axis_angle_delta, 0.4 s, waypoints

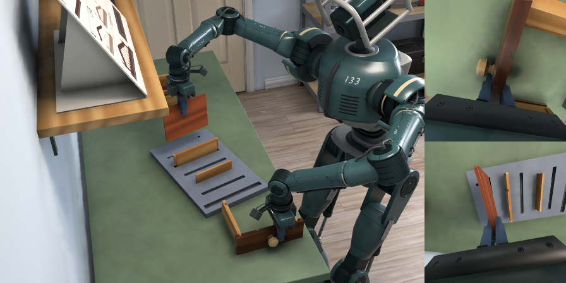R 457 -386 195, 1 1 -100, -1 100 1, 4. L 466 148 31, -1 -6 -100, -28 -96 5, 16. Base. Camera 1258 1126 1281, -42 -70 -58, -83 55 -6

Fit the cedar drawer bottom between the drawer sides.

right position: 0.4 6.6 4.4; rotation: 0.16 -0.09 0.98 37.2; gripper: 0.0
left position: 0.0 0.5 0.6; rotation: -0.93 0.17 0.33 16.2; gripper: 0.0
base: 0.0 0.0 0.0
